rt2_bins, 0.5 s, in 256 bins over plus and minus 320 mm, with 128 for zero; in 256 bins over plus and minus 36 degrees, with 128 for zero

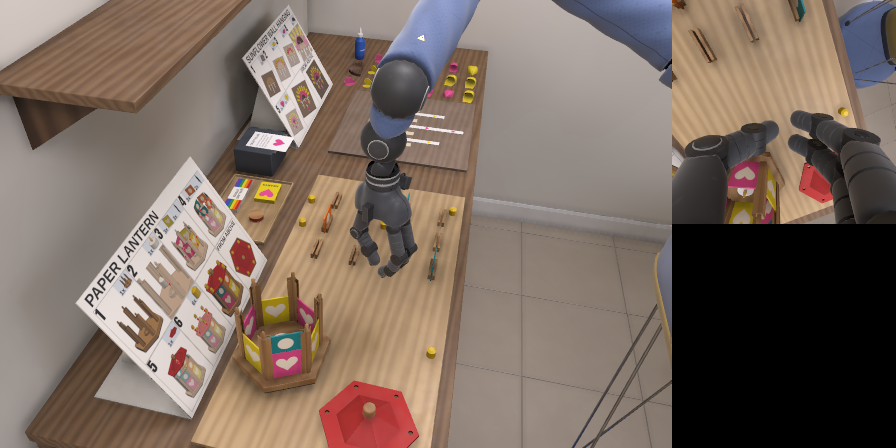R 662 -62 961, -6 4 -100, -89 45 7, 11, tips 0 -17 176, 15 17 178, -15 16 178. Base. Camera 551 764 1742, 18 -75 -64, -97 -25 1

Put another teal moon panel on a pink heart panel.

0 102 84 111 129 129 194 236 128 128 128 128 128 128 128 128 128 128 128 128
